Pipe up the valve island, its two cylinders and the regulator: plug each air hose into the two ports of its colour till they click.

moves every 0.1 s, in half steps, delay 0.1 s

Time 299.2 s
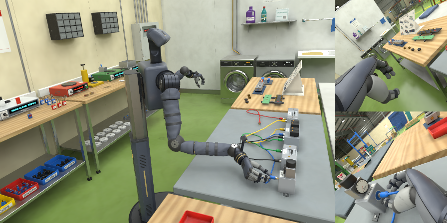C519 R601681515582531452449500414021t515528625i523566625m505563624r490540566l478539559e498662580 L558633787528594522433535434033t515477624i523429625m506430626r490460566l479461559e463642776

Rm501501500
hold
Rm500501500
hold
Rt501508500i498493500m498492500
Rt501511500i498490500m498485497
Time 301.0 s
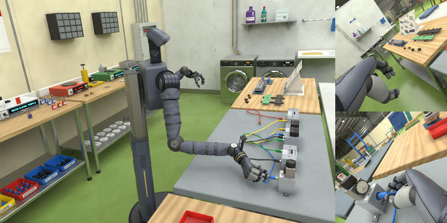C519 R601681515582531452449500414001t516538625i521556625m504551622r490540566l478539559e498662580 L558633787528594522433535434033t515477624i523429625m506430626r490460566l479461559e463642776

R544500483t500506499i499498500
R552500479t501510498i498496500m500501502
R545496480t501514497i498491498m500503504
Rt503516495i499488496m500507506
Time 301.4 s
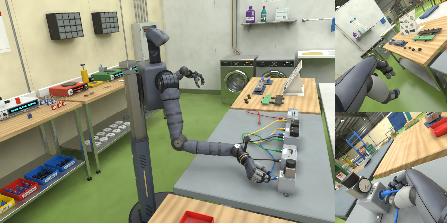C519 R606682513582532452449500414003t514536625i521561627m504548620r490540566l478539559e504661579 L558633787528593521433535434033t515477624i523429625m506430626r490460566l479461559e463642776

R498490504
R481490512t503505498m500498496
R470492515t504506497m500495494e466504502
R463494519t505508496m500493493e460506504
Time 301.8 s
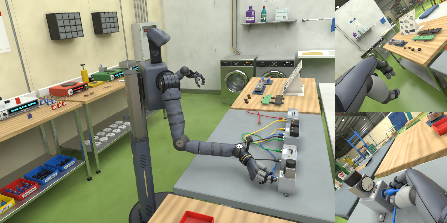C519 R606682513582531452449500414005t512537625i520562627m504554625r490541566l478539559e504661579 L559633787528594522433535434033t515477624i523429625m506430626r490460566l479461559e463642776

R473496515t506513494m501492492e473504503
R486496508t506516494m500495496
R494498503t506518494m500501502 L500500500
hold
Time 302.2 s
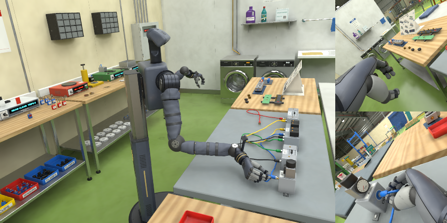C519 R601681515582531452449500414000t515539623i520559626m505546616r490540566l478539559e499662580 L558633787528594522433535434033t515477624i523429625m506430626r490460566l479461559e463642776

L501500499
hold
hold
R501498499t499485501i504506498m501520506
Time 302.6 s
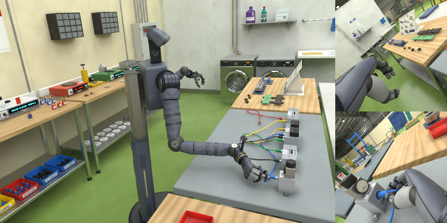C519 R601681515582531452449500414000t516541623i520560627m505548620r490540566l478539559e498662580 L559633787528594522433535434033t515477624i523429625m506430626r490460566l479461559e463642776

R500498500t498483501i505507498m501524507
R499498501t498482501i505508498m502517505
R494500503t499493501i501504500m501503501
R493500504t500501500i499500501m501497499
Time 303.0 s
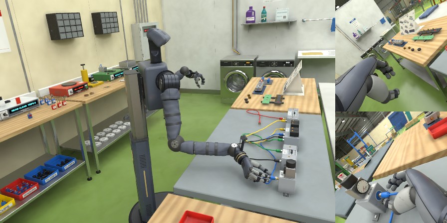C519 R601681516582531452449500414028t514525624i525567624m506569626r490540566l478539559e498662580 L559633787528594522433535434033t515477624i523429625m506430626r490460566l479461559e463642776

R493500504t501504500m500497499
R496500501
R497500500
hold
